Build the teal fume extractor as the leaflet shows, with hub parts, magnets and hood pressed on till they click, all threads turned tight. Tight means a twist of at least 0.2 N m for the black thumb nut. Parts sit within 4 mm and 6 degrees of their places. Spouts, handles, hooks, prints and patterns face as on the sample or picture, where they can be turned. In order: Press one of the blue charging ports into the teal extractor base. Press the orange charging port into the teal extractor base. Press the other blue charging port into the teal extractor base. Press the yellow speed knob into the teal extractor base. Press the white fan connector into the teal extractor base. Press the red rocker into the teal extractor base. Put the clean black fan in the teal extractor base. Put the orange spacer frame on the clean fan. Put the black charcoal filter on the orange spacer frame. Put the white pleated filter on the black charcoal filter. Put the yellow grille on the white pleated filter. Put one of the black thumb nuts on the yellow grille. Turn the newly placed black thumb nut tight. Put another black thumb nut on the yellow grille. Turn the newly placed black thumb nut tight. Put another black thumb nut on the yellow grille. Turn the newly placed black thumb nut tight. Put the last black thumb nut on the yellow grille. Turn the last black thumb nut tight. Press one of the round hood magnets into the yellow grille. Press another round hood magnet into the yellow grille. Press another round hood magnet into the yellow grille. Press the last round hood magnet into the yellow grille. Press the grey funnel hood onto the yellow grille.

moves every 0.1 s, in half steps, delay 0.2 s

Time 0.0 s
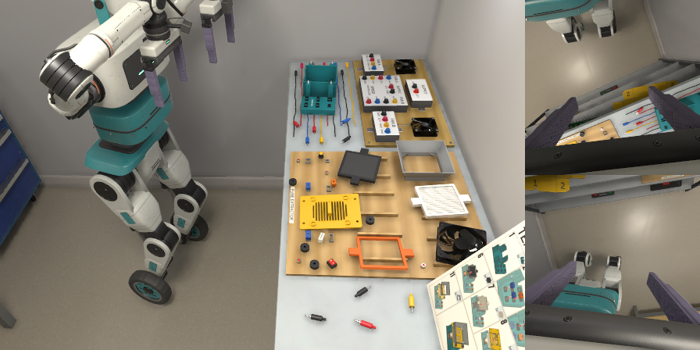C545 R424675512500600500465500406128e388620447 L458671563500600500535500594128e456623636

hold
B501500496
B505500487
B510500473
B514499460
B518499449
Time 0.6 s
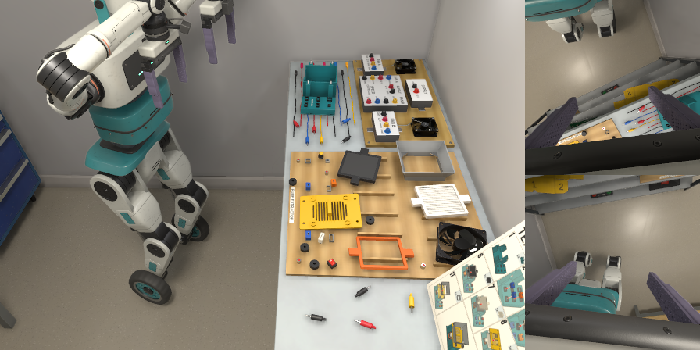C545 R424675510500600500462500407128e387620446 L459671560500600500538500593128e458623634

L499500496 B521499440
R499500498 B524499432
B525498427
B526498426
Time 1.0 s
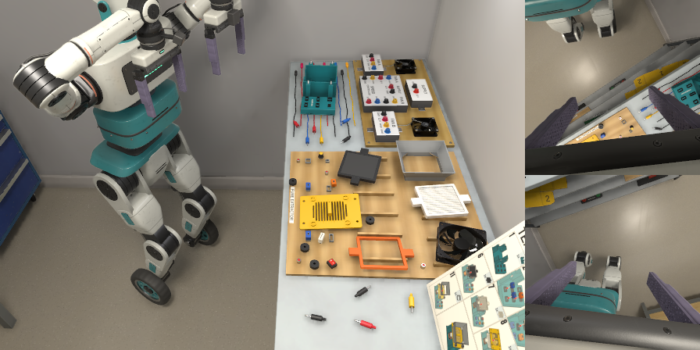C545 R422675497500600500448500415128e377620441 L465671541500600500552500585128e475623616

B526498427
B524499429
B522499434
B520499443
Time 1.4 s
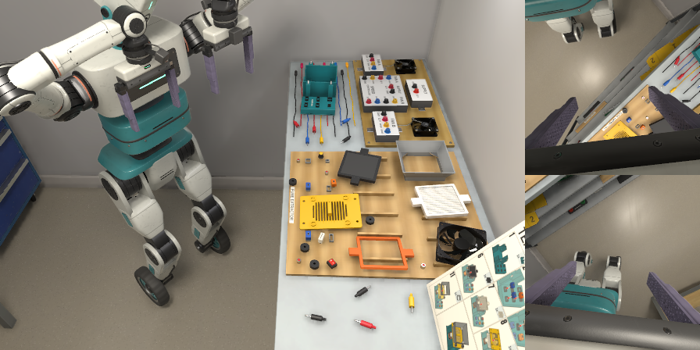C545 R417675480500600500430500429128e360620436 L469671513500600500570500571128e495623584

B517499453
B513499464
L501500502 B508500477
B504500490
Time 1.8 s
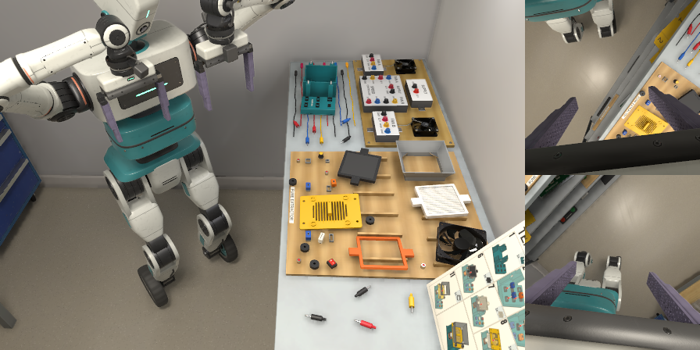C545 R411675469500600500419500441128e346620435 L467671493500600500581500559128e505623557

R501500504 L501500504 B507500498
B518500501
B534500501
R504502493 B547500500
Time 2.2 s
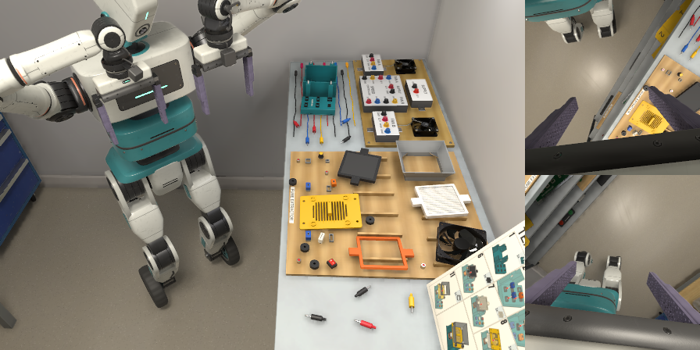C545 R410675467500600500417500444128e343620434 L467671489500600500582500557128e508623549

B555500500
B559500500
B558500500
B554500500
